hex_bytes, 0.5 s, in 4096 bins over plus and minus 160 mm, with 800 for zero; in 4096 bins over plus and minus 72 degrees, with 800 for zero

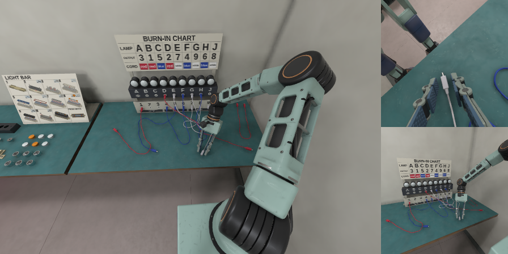R 69 678 407, -24 87 -44, -88 -1 47, 30. Camera 708, 0 77 64, 100 0 0

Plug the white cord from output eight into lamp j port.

7D4803856800800800C84
